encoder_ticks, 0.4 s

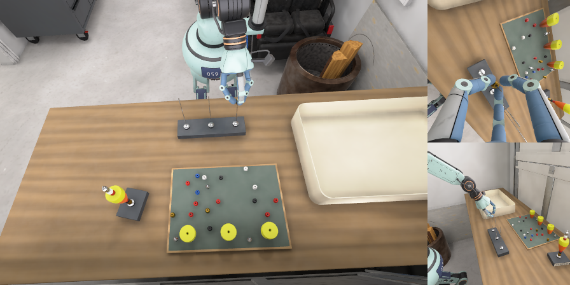R joints -7 -7 125 0 23 59, 433 55 174, 47 7 -88, 54 -81 23, 12, tips 0 -15 146, 10 5 144, -14 8 146. Torso joints 206. Base. Camera 842 -24 689, -46 -1 -89, 5 100 -4
1973,1970,3475,2050,2305,2723,12,0,-15,146,10,5,144,-14,8,146,206,0,0,2048

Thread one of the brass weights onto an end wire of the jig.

1968,2101,3317,2031,2354,2742,31,0,-25,147,20,12,146,-22,13,147,206,0,0,2048
